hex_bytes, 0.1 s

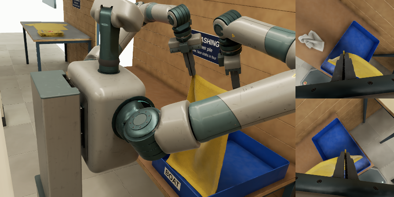R 347 327 874, 37 91 21, -21 30 -93, 4. L 221 335 1098, 37 90 22, 91 -30 -30, 3. Base. Camera 1611, 3 40 92, 100 -8 0

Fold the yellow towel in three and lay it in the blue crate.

8387C284A800800800FFF83183E848800800800FF7800800800
